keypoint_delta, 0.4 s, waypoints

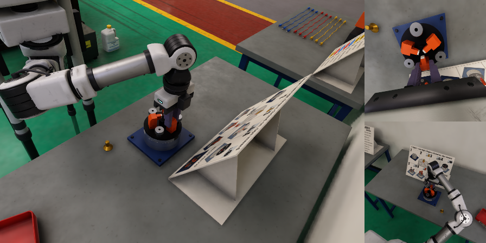R 28 505 503, 0 100 0, 66 0 75, 21. Base. Camera 1467, 8 71 70, 99 -12 0

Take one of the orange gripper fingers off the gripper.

R499471500507501508492501491 B500500500
